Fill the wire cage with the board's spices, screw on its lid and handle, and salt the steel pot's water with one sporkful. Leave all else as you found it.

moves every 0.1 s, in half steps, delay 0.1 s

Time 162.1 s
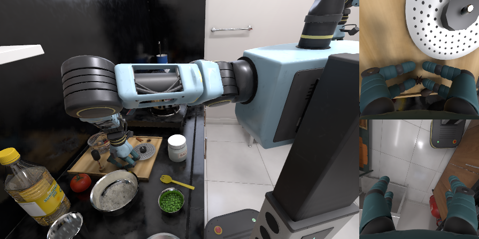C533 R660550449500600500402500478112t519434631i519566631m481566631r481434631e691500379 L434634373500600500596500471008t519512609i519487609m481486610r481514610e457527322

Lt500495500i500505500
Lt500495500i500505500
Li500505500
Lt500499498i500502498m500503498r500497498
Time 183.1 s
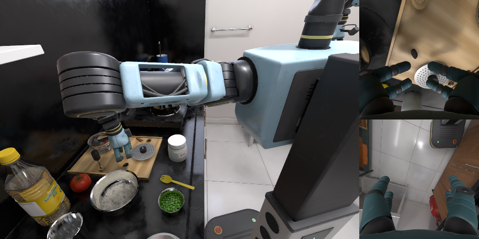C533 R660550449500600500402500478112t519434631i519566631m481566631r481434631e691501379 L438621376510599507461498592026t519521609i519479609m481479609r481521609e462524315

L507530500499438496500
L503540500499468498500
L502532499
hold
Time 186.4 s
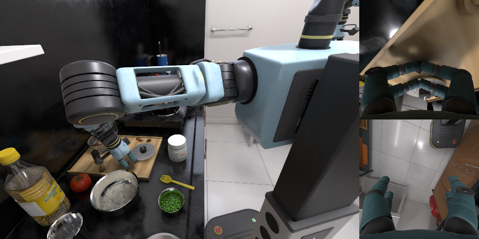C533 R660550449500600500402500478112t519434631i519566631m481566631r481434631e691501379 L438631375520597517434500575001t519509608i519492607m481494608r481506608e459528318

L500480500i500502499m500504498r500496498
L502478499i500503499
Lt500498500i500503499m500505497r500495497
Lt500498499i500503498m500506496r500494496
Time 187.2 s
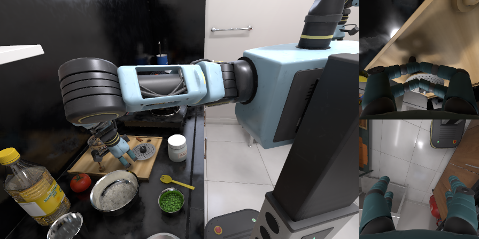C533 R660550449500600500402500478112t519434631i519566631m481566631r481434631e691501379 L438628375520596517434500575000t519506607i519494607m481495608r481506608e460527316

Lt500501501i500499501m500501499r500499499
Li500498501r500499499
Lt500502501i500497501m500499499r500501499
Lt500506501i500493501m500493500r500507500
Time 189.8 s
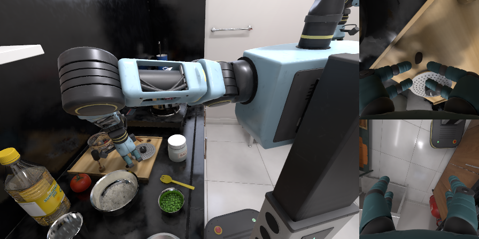C533 R660550449500600500402500478112t519434631i519566631m481566631r481434631e691501379 L442629374511599509436500577024t519520609i519480609m481480609r481520609e461524317

L502522499
L502514499
hold
hold
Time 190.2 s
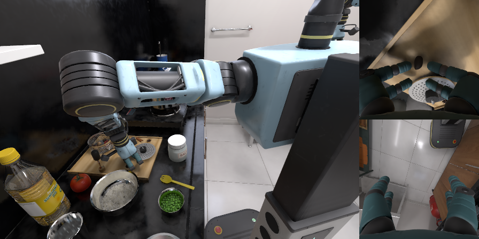C533 R660550449500600500402500478112t519434631i519566631m481566631r481434631e691501379 L442632374510599509436499577024t519521609i519480609m481480609r481520608e459525319

L500502497
Lt500495500i500505500m500505500r500496501
hold
Lt500495500i500505500m500505500r500496501
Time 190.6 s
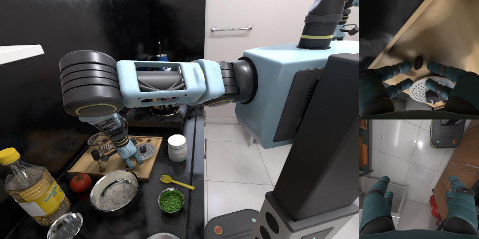C533 R660550449500600500402500478112t519434631i519566631m481566631r481434631e691501379 L442632374510599509436499577020t519518609i519482609m481482609r481519608e459525319

Lt500495500i500505500m500505500r500496501
Lt500495500i500505500m500505500r500496501
Lt500495500i500505500m500505500r500496501
Lt500499500i500501500m500505500r500496501
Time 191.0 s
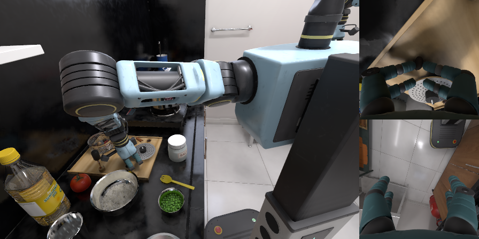C533 R660550449500600500402500478112t519434631i519566631m481566631r481434631e691501379 L442632374510599509436499577009t519512609i519487609m481487609r481514608e459525319

Lm500505500r500496500
Lt500501499i500500499m500505500r500496500
Lm500505500r500496500
Lr500496501
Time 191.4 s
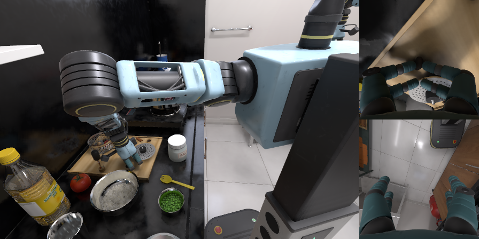C533 R660550449500600500402500478112t519434631i519566631m481566631r481434631e691501379 L442633374510599509436500577009t519513609i519487609m481493609r481510608e459525319

Lr500496501
Lm500501500r500498501
Lt500497498i500505497m500504496r500497497
Lt500495496i500509494m500508493r500494494
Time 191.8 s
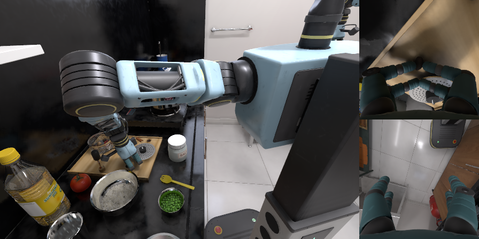C533 R660550449500600500402500478112t519434631i519566631m481566631r481434631e691501379 L442632374510599509436500577009t519513609i519487609m481494610r481507609e459525319

Lt500493495i500511492m500511490r500491492
Lt500494496m500510492
L502498499t500496498i500507495m500508494r500493495
L502496499m500508494
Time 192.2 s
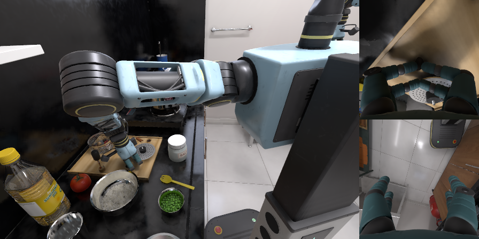C533 R660550449500600500402500478112t519434631i519566631m481566631r481434631e691501379 L442633374510599509436500577005t519511607i519490608m481496608r481506607e459525319

Lt500497499i500506496m500507495r500495496
L500496500t500499500i500503498m500504497r500497498
L500496500
L500490500i500502499m500504498r500497499
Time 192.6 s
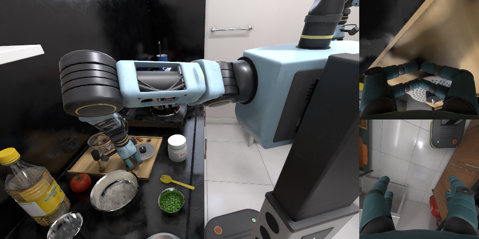C533 R660550449500600500402500478112t519434631i519566631m481566631r481434631e691501379 L442632374510599509436500577003t519510607i519491607m481496608r481507607e459525319

L502482499i500501501
L502478499i500501500
Lt500499500i500502500m500505497r500496498
Lt500497502i500503502m500501500r500497501
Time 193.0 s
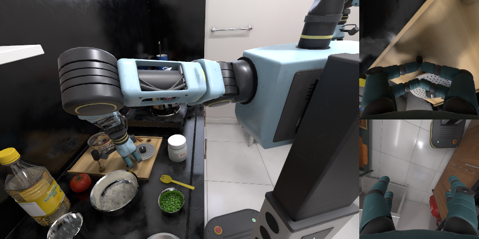C533 R660550449500600500402500478112t519434631i519566631m481566631r481434631e691501379 L442629374510599509436500577001t519510607i519492607m481496609r481507608e460524318

Li500503502
Lt500497502
Li500500501r500499499
Lt500500499i500498500m500499499r500501499
Lt500506500i500492500m500493499r500507499
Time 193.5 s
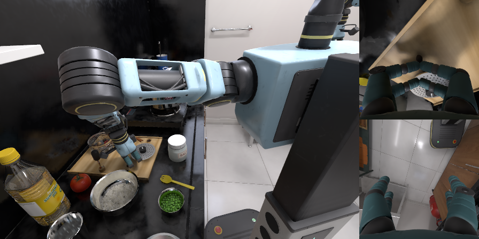C533 R660550449500600500402500478112t519434631i519566631m481566631r481434631e691501379 L442629374510599509436500577000t519507610i519494610m481494611r481507610e460524318

Lt500511499i500488499m500487499r500511499
Lt500512500i500488500m500487499r500512500
L500496500r500508500
L500492500i500496500
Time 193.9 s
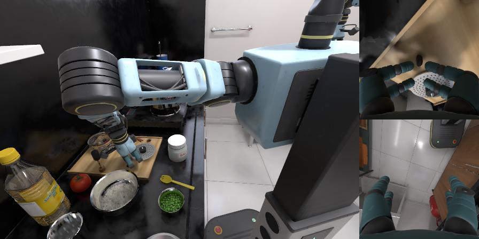C533 R660550449500600500402500478112t519434631i519566631m481566631r481434631e691501379 L442629374510599509436500577019t519518609i519483609m481483609r481518609e460524318

L500492500
L502494499
hold
hold
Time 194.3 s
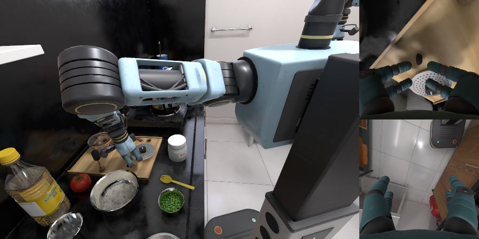C533 R660550449500600500402500478112t519434631i519566631m481566631r481434631e691501379 L442628374510599509436500577024t519520609i519480610m481480609r481520609e461523317

hold
L500504500507496490500t500499499i500502499m500501499r500498499
L500510500514494482500t500497499i500505498m500504498r500495498
L498520501514494482500t500499499i500502499m500502499r500498499
L500526500t500499500i500499500m500500501r500501500
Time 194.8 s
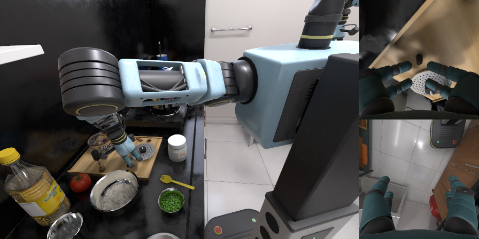C533 R660550449500600500402500478112t519434631i519566631m481566631r481434631e691501379 L442629375516598513435500576022t519520609i519482609m481481608r481519609e461524317

L500520500i500498501m500499501r500502501
Lt500500501
hold
hold
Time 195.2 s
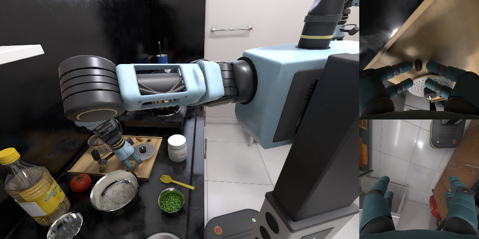C533 R660550449500600500402500478112t519434631i519566631m481566631r481434631e691501379 L442632375520597517434501575021t519519609i519481609m481481609r481519609e460527318

Lt500495500i500505500m500505500r500495500
L502500499
Lt500495500i500505500r500495500
Lt500495500i500505500m500505500r500495500
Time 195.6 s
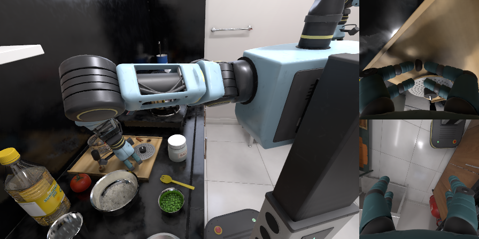C533 R660550449500600500402500478112t519434631i519566631m481566631r481434631e691501379 L442632375519597517434500575013t519515609i519485609m481485609r481515609e460527318

Lt500495500i500505500m500505500r500495500
Lt500495500i500505500m500505500r500495500
Lt500501500i500500499m500505500r500495500
Lt500501499i500499499m500505500r500495500
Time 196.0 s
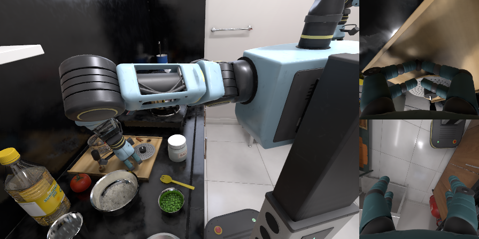C533 R660550449500600500402500478112t519434631i519566631m481566631r481434631e691501379 L442632375519597517434500575006t519511610i519488610m481490609r481510609e460527318

Lm500505500r500495500
Lt500497499i500503499m500501499r500499499
Lt500495497i500507496m500503496r500496496
Lt500496498m500503496r500497496
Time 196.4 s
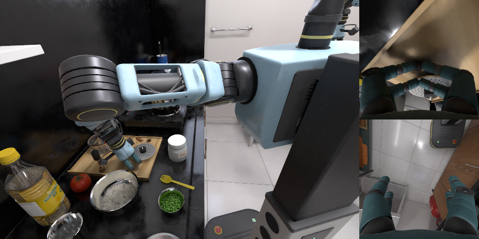C533 R660550449500600500402500478112t519434631i519566631m481566631r481434631e691501379 L442632375519597517434500575007t519511609i519487609m481493609r481507609e460527318

Lt500496498r500496497
L500498500i500506497m500503498
L500496500
hold
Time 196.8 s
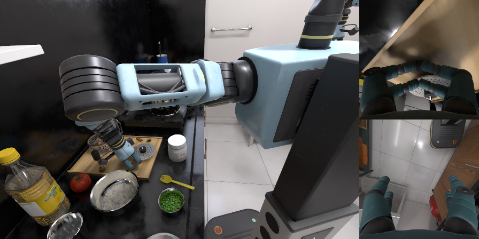C533 R660550449500600500402500478112t519434631i519566631m481566631r481434631e691501379 L442632375519597517434500575004t519509608i519489609m481494607r481506608e460527318

L502496499i500506496m500504498r500496497
L500496497
L500490497t500496498i500507495m500504497
L502480499m500505497r500495497
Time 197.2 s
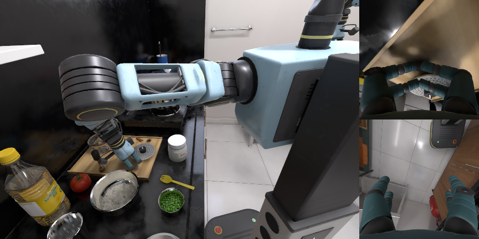C533 R660550449500600500402500478112t519434631i519566631m481566631r481434631e691501379 L442631375519597517434500575004t519509608i519489609m481494608r481506608e460526318

L502478499i500508495
hold
Lr500495496
hold
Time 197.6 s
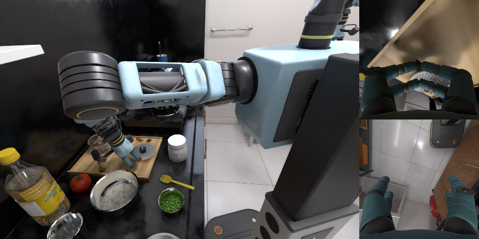C533 R660550449500600500402500478112t519434631i519566631m481566631r481434631e691501379 L442629375519597517434500575004t519509609i519489609m481494608r481506608e461525316

Lt500496497m500505496r500494496
Lt500495497i500508494m500506496
L498486501i500509494
L495464504r500494495
L479448516500500503500m500506495
L454442532495500506500i500509493
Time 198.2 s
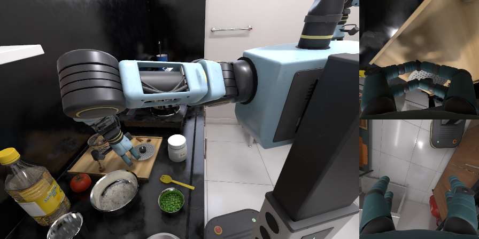C533 R660550449500600500402500478112t519434631i519566631m481566631r481434631e691501379 L441625375519597517434500575003t519509609i519490609m481494608r481505608e462524316

L430454550492500509500i500510493m500507495r500493495
L411474564490500510500t500494496i500511492m500508494r500492494
L402490573491500512500
L399498575490500513500t500493496
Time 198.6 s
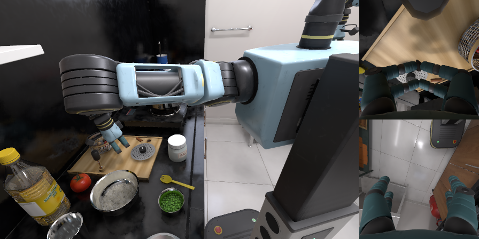C533 R660550449500600500402500478112t519434631i519566631m481566631r481434631e691501379 L428617384514598511434501575003t519509609i519490609m481495607r481505608e458526321

L399500573491500514500
L399500573489500516500
L401502571492500516500
L405506571492498516500
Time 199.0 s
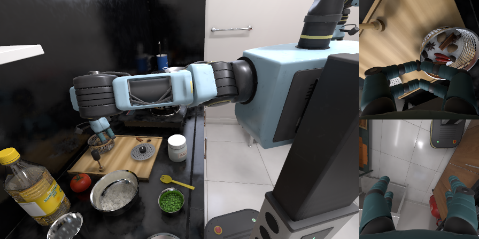C533 R660550449500600500402500478112t519434631i519566631m481566631r481434631e691501379 L408617398507600505434501575003t519509609i519490609m481495607r481505608e451537336

L425516556492498513500
L452530536494500509500
L478532517t500497498i500506496m500504497r500496497
L491520504499500506500t500501500i500500499m500499500r500500499
